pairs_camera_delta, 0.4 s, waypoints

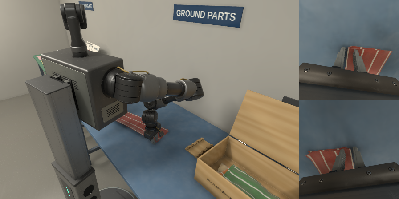R 32 257 1137, 14 77 62, -60 57 -56, 22. L -291 137 1357, 14 77 62, 60 -57 56, 22. Base. Camera 803, -1 -87 -49

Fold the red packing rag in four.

R: position x=-6 y=+2 z=-9 rotation rx=-6.5 ry=-2.7 rz=+5.0 grip=+20 | L: position x=-6 y=+2 z=-8 rotation rx=-6.8 ry=-2.5 rz=+4.6 grip=+20 | base forward=+0 left=+0 turn_left=+0.0
